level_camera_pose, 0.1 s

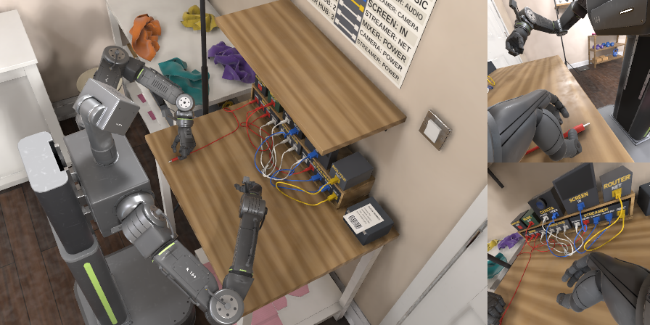R 44 1267 907, -61 47 64, 79 41 45, 18, tips 12 24 105, 20 55 105, 5 54 106, -8 34 56, -18 33 50. L -195 1372 1111, -43 86 -27, -54 0 84, 12, tips 14 -22 91, 15 -57 91, 5 -36 62, -8 -34 55, -18 -33 50. Base. Camera 1395, 3 78 62, 100 -4 0
R511817477439547564579541545018t500500500i500500500m500500500r500500500l500500500 L451843528457586473446500584012t500500500i500500500m500500500r500500500l500500500 B500500500

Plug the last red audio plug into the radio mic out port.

Rm500499500 L451845528458587473446500584012i499500501
